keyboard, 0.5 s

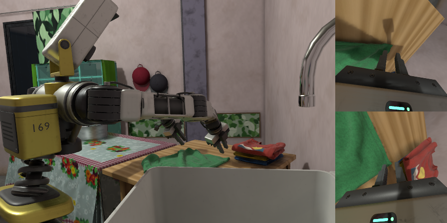R 244 336 1231, 37 82 44, 69 -56 46, 22. L 66 336 1419, 53 80 27, 46 -54 71, 22. Base. Camera 400, -1 12 99, 100 5 0

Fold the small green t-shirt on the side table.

R> a5 r23 s7 i7 e16 j9 z6 L> a5 r23 s5 k9 q16 l5 z5
